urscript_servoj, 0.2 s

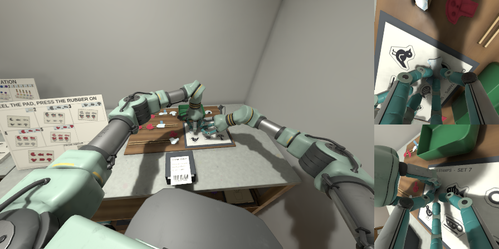R joints 75 17 -85 65 -77 53 -69, 619 80 51, 9 79 -61, -5 -61 -79, 11, tips 0 -14 146, 12 7 146, -12 7 147. L joints 83 18 -86 60 -131 107 87, 627 137 30, 0 0 -100, 19 98 0, 17, tips 0 17 146, 15 -9 146, -13 -8 145. Torso joints 297. Base. Camera 107 24 538, 71 21 -67, 28 -96 0
servoj([1.3085, 0.2890, -1.4777, 1.1276, -1.3519, 0.9289, -1.2099]) # right
rq_move(234) # right
set_thumb([0.000, -0.014, 0.146]) # right
set_index([0.012, 0.007, 0.146]) # right
set_middle([-0.012, 0.007, 0.147]) # right
servoj([1.4514, 0.3115, -1.5020, 1.0495, -2.2855, 1.8628, 1.5191]) # left
rq_move(224) # left
set_thumb([0.000, 0.017, 0.146]) # left
set_index([0.015, -0.009, 0.146]) # left
set_middle([-0.013, -0.008, 0.145]) # left
set_torso([0.297])
set_base([0.000, 0.000, 0.0000])

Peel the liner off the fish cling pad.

servoj([1.3071, 0.2266, -1.4618, 1.0135, -1.3179, 1.0118, -1.3570]) # right
set_index([0.012, 0.007, 0.147]) # right
servoj([1.4487, 0.3106, -1.5010, 1.0478, -2.2858, 1.8597, 1.5214]) # left
rq_move(251) # left
set_thumb([0.000, 0.003, 0.139]) # left
set_index([-0.002, 0.001, 0.136]) # left
set_middle([0.002, 0.001, 0.137]) # left
set_base([0.000, 0.000, 0.0002])
